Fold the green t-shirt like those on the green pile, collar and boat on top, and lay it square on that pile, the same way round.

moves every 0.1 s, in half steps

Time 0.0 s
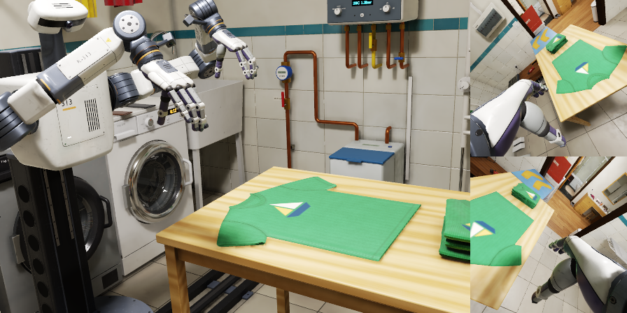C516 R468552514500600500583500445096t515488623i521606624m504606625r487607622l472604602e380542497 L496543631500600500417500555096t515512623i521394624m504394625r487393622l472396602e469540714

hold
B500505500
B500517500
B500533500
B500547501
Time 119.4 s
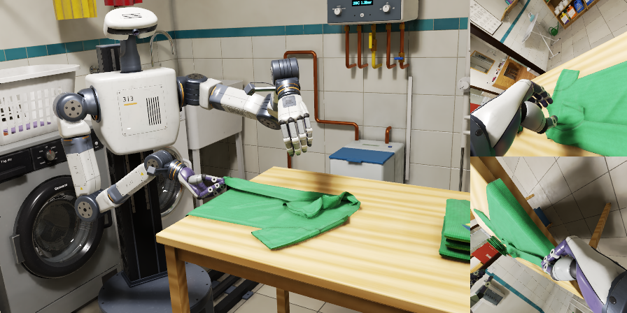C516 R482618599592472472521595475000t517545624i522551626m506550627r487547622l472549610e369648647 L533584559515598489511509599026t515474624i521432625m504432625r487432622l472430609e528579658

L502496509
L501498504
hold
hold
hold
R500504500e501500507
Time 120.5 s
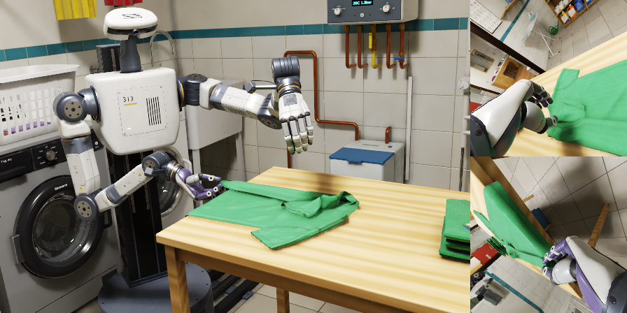C516 R479619601592473472521595475010t516536624i522560626m504561626r487561622l471565610e366649651 L533583560515598490510508599026t515474624i521432625m504432625r487432622l472430609e528579658

R470498511t499490501m500506499r501506500l501504499e478500523
R471498510t500498500e477500516
R476496509m500499500l500502500
R478496506
R486498505
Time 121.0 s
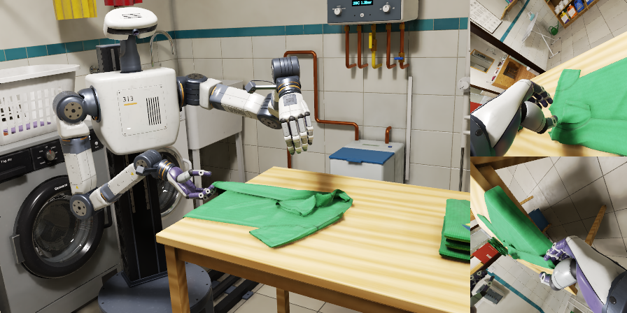C516 R472618603592473472521595475025t515527624i521566625m504567625r488567622l473569609e361649655 L533583560515598490510508599026t515474624i521432625m504432625r487432622l472430609e528579659

R491498502
R496498501
hold
hold
hold
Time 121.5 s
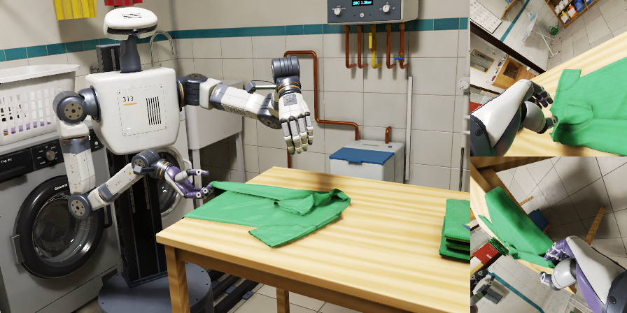C516 R471618603592473472521595475025t515527624i521566625m504567625r488567622l473569609e360649655 L533583560515598490510508599026t515474624i521432625m504432625r487432622l472430609e528579659

hold
R499498499494500503500
R497496497488500505500 L501498501501498501500
R494494497481500506500 L500496503
R493490495476500509500 L501494504500498503500
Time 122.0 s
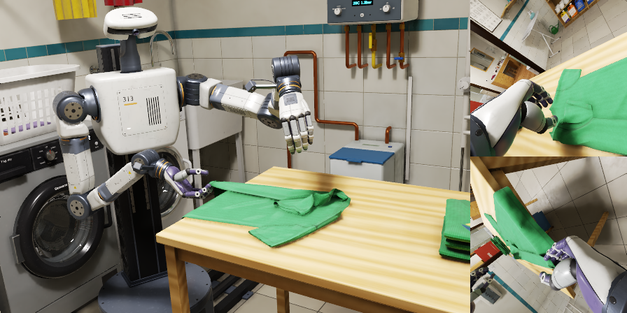C516 R471617603593473475518593467025t515527624i521566625m504567625r488567622l473569609e359649654 L533583560514599491509508599026t515474624i521432625m504432625r487432622l472430609e528579658

R490488495468500510500 L500494506499496501500
R490486492467500511500e484500477 L501494507
R490486492464500511500e483500472 L500494506501496501500
R489484491463500512500 L501494507500496503500
R489486491463500512500 L500494506500496503500
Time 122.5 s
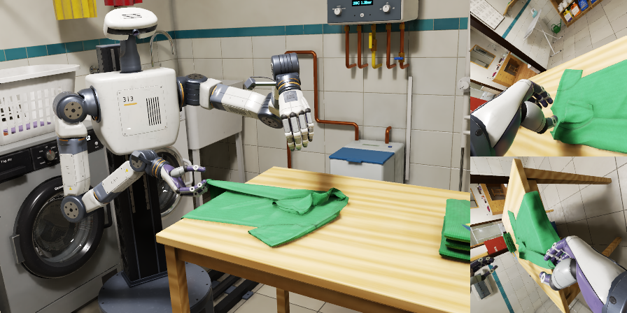C516 R468613601596477483508580440025t515527624i521566625m504566625r488567622l473569609e356649649 L533581562513599491506509599026t515474624i521432625m504432625r487432622l472430609e529579659

R491486490463500512500 L500494508
R492484488463502512500 L500494508501496501500
R491482487463502512500e484496471 L500494508
R491484490463500512500 L498494507499496501500
R489484488464500511500 L497494508499496501500
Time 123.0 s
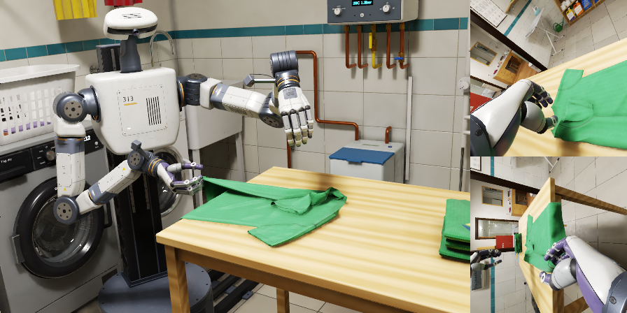C516 R466610599598483489500557418025t515527624i521566625m504566625r488567622l473569609e352648642 L533580564512599491503509600026t515474624i521432625m504432625r487432622l472430609e530579660

R491484487464500511500 L497496508500494503500
R491482487463500512500 L497494508
R491484487463500512500 L497496508501496501500
R491482487463500512500e483490464 L497496508501496501500
R492482488464500511500e482488460 L497496508
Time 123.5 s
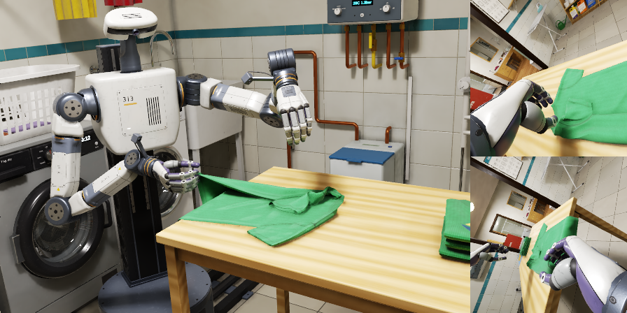C516 R464606596599491493496527404025t515527624i521566625m504566625r488567622l473569609e348646634 L532579566511599492498508600026t515474624i521432625m504432625r487432622l472430609e530579661

R492482485464500514500 L497496508499496501500
R491482484468496518500 L497496508499496501500
R491480484471492524500 L497496508500496503500
R492478483473490527500 L494496508500496503500
R494478481475490526500 L494496508499496501500
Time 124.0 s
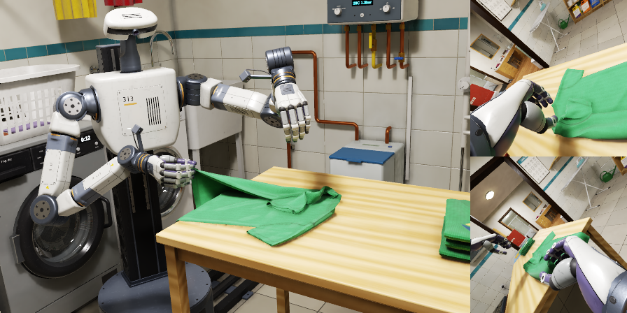C516 R462601592600508499499501400025t515527624i521567625m504566625r488567622l473569609e343640619 L531578568509599491495509599026t515474624i521432625m504432625r487432622l472430609e531579663

R494478481475490526500e485452419 L495498510499494501500
R494478481473490527500e485448419 L494496511499494501500
R495476480472490526500e486444423 L492498510497496503500
R495478480473490527500e489444432 L492498510497496503500
R497476479473490527500e490440436 L492498510499496501500
